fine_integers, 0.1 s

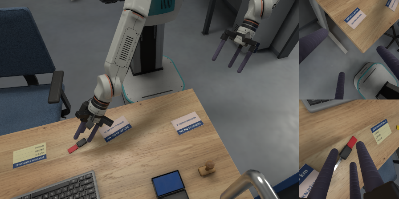R 690 -499 61, 27 -60 -75, 30 -69 66, 46. L 606 157 186, 36 -53 -77, -50 -80 32, 116. Camera 1147 -361 832, -57 18 -80, 30 96 0
69016,-49870,6139,23766,5038,1894,4636,60644,15693,18550,25174,-5736,6890,11600

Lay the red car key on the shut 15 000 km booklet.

69118,-51491,4475,23854,4926,1894,4636,60666,15684,18541,25180,-5734,6885,11600
